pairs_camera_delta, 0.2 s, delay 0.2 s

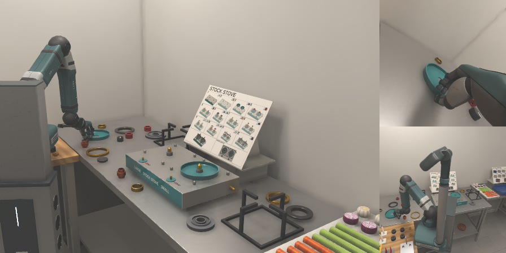R -557 61 2121, 8 81 58, 28 -57 77, 10, tips 15 34 124, 24 60 125, 6 59 125. Base. Camera 695, 1 -96 -29

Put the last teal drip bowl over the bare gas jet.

position x=+0 y=+3 z=+2 rotation rx=+0.1 ry=-0.2 rz=+0.0 grip=-8 thumb thumb_x=+0 thumb_y=+4 thumb_z=+0 index index_x=+0 index_y=-7 index_z=+0 middle middle_x=+0 middle_y=-2 middle_z=+0 | base forward=+0 left=+0 turn_left=+0.0
